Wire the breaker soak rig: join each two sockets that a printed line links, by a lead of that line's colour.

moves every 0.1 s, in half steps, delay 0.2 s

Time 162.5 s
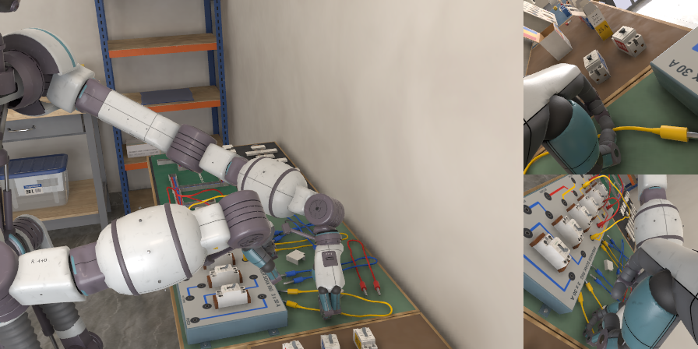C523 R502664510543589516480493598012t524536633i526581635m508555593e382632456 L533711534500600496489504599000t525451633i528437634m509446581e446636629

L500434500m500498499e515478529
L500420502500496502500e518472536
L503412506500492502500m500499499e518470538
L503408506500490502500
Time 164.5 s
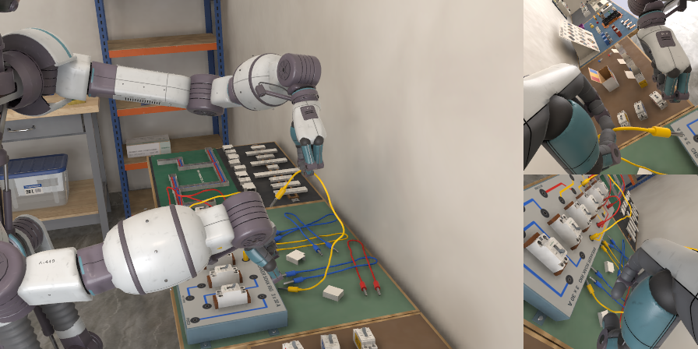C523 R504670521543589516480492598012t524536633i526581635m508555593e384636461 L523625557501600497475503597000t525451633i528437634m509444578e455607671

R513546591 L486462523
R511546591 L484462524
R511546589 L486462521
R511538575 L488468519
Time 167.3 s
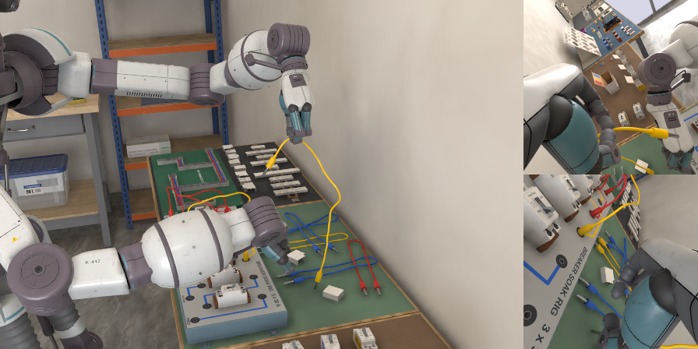C523 R514686553548585520480489597012t524536633i526581635m508555593e393647480 L517611566501600497475503597000t525451633i528437634m509444578e454602678

R545510491518506478500
R542506494514506481500
R526504495509504489500
hold
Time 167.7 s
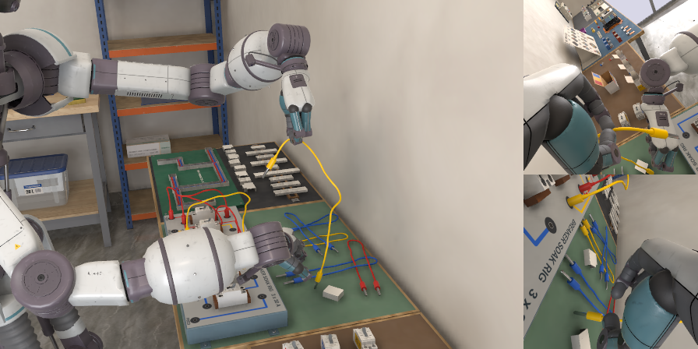C523 R525687552562574528482479596012t524536633i526581635m508555593e392653485 L517611566501600497475503597000t525451633i528437634m509444578e454602678

hold
hold
hold
hold
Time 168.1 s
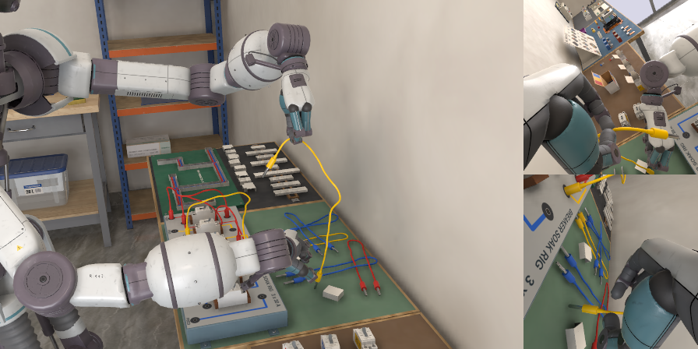C523 R526688551563572529482478596012t524536633i526581635m508555593e392654486 L517611566501600497475503597000t525451633i528437634m509444578e454602678

hold
R505512510
R508526519
R509540527
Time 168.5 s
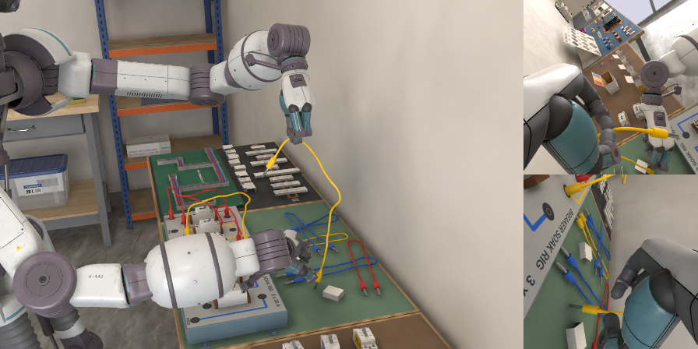C523 R526689552563572528482478596012t524536633i526581635m508555593e392654486 L517611566501600497475503597000t525451633i528437634m509444578e454602678

R513544531
R521540530
R528530523
R530518515500500500500
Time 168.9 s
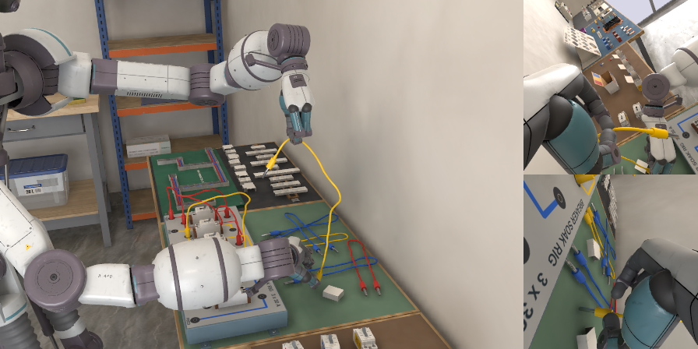C523 R529697558563572529482478596012t524536633i526581635m508555593e395656494 L517611566501600497475503597000t525451633i528437634m509444578e454602678

R523510510
R512504503
R504502500
hold
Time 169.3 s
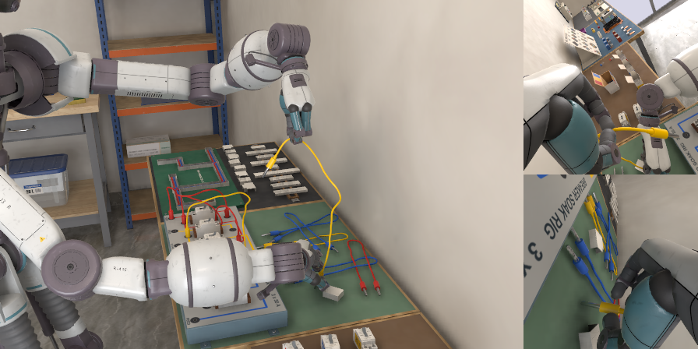C523 R534700560563572529482477596012t524536633i526581635m508555593e400654500 L518611566501600497475503597000t525451633i528437634m509444578e454602678

hold
hold
hold
hold
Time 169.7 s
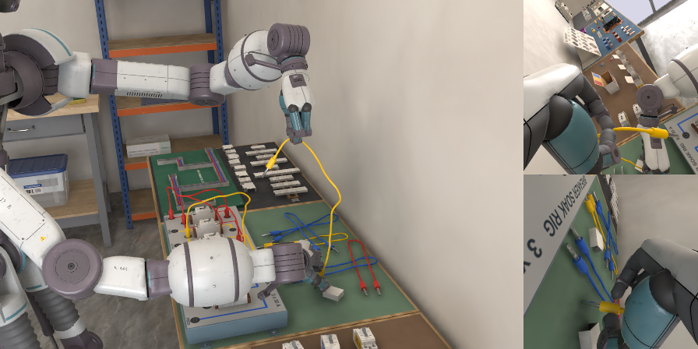C523 R535700560563572529482478596012t524536633i526581635m508555593e400654500 L517611566501600497475503597000t525451633i528437634m509444578e454602678

hold
hold
R502500496t500503500i500497501
R503502494t500505500i500496501
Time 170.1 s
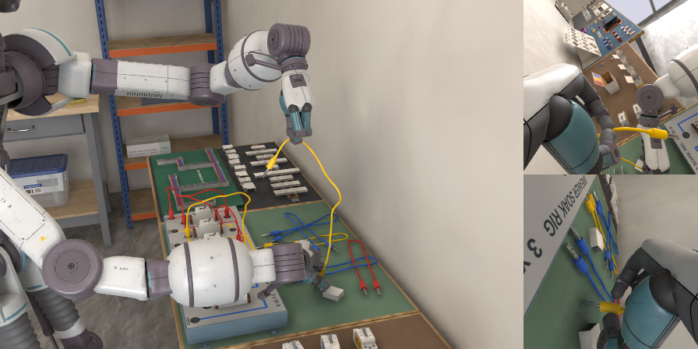C523 R535700560563572529482478596012t524536633i526581635m508555593e400654500 L517611566501600497475503597000t525451633i528437634m509444578e454602678

Ri500495500
Ri501494500
Rt500502500i501494500
Rt500502500i500495500
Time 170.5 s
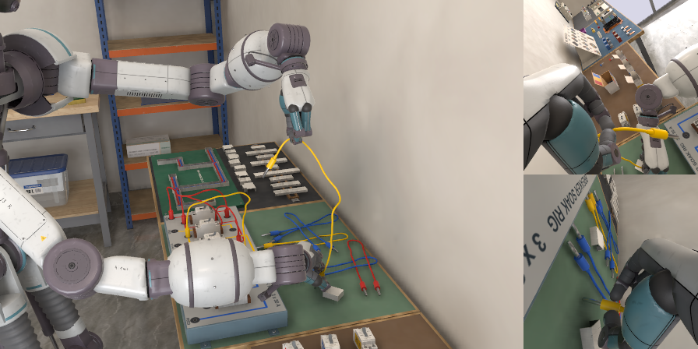C523 R535700559563572529482478596005t524540634i526576636m508555593e400654500 L517611566501600497475503597000t525451633i528437634m509444578e454602678

Rt500503500i500494500
Rt501503498i501496498m500500499
Rt502511494i503488493m500500497
R500500500t503519489i504482487m500499496
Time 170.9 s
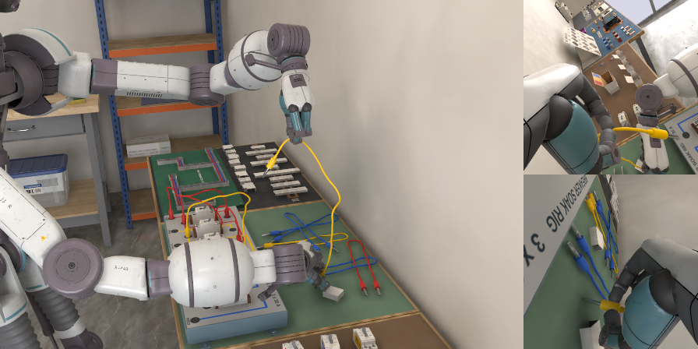C523 R535700560563572529482478596001t524541634i527571637m508554593e400654500 L517611566501600497475503597000t525451633i528437634m509444578e454602678

Rt503521489i504480487m500500496
Rt503522489i503479487m500500496
Rm500500496
Rt504521489m500500496
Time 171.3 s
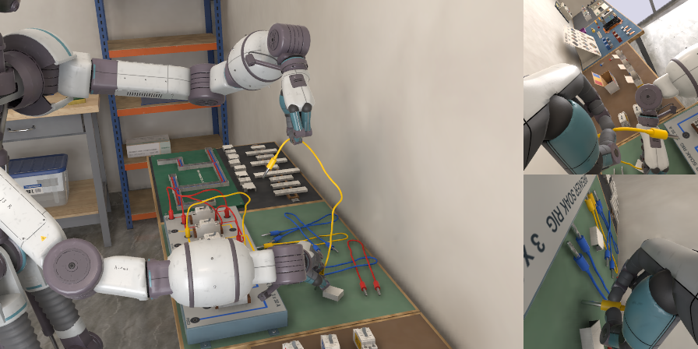C523 R535700559563572529482478596000t523543632i528570634m508554588e400654500 L517611566501600497475503597000t525451633i528437634m509444578e454602678

Rm500500496
hold
R500496500m500500496
R500472500 L500500502
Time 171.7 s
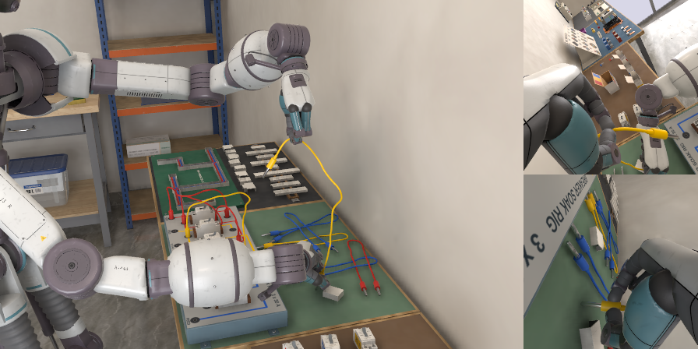C523 R535700560563572529482478596000t523543632i528569635m508554583e400654500 L517611566501600497475503597000t525451633i528437634m509444578e454602678

R502444498e502482476
R502414498m500501498e505472467 L498496504
R500398500e507468465 L496492504
R496392500500500498500e505468465 L495486507
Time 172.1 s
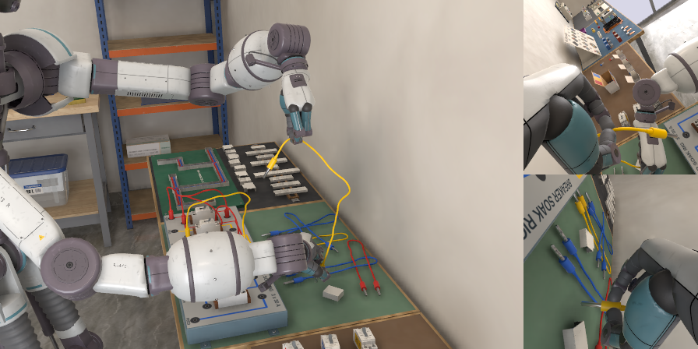C523 R535689559563572528482478596000t523543632i528569635m508555580e401651495 L518611566501600497475503597000t525451633i528437634m509444578e454602678

R492390501e502470464 L491478509
R480392502500498496500e496474460 L487462511
R466398505501498494500e488480457 L481452514
R450402507501500494500 L474434517
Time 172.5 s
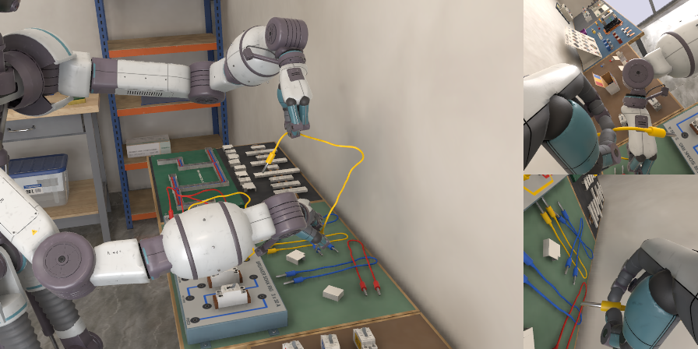C523 R533665560565571528482479596000t523543632i528569635m508555579e401644487 L516606568501600497475503597000t525451633i528437634m509444578e454600680

R439408508499500492500 L468426519e500462518
R425422511499498492500 L462428522e498462520
R417432514499498492500 L456432526
R409444515501498492500 L453440529
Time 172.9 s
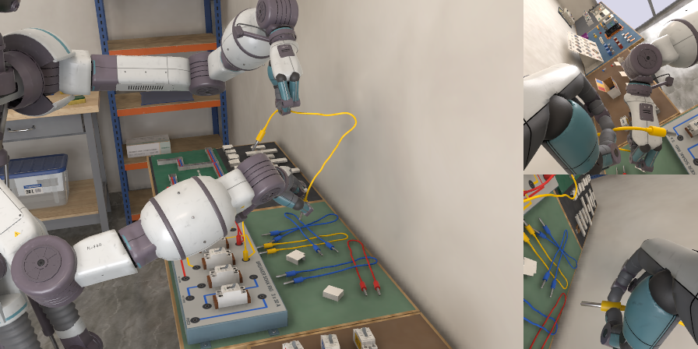C523 R519646562568568528481480596000t523543632i528569635m508555579e394642476 L509591572501600497475503597000t525451633i528437634m509444578e454593684

R401460518501498494500 L449458531
R395476516499498492500 L445476534
R393486517499498492500e439508452 L443488534500502502500
R391496519499498492500 L443508536
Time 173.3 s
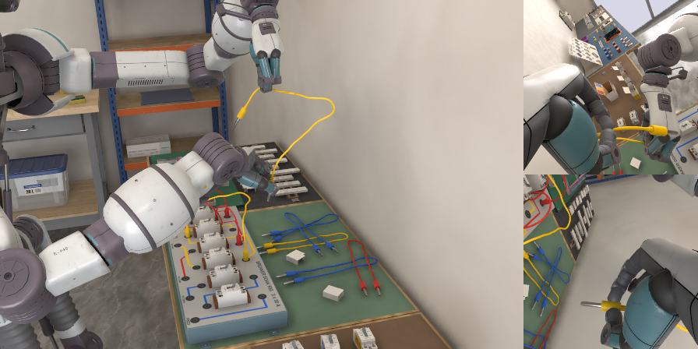C523 R498636566572564528479482596000t523543632i528569635m508555579e383643465 L498581579502600497475504597000t525451633i528437634m509444578e451590691

R391500519499498492500 L443518534
R393502519499498492500 L443528534
R393506519499500492500 L447536533e467516554
R397526518499500494500 L453546531
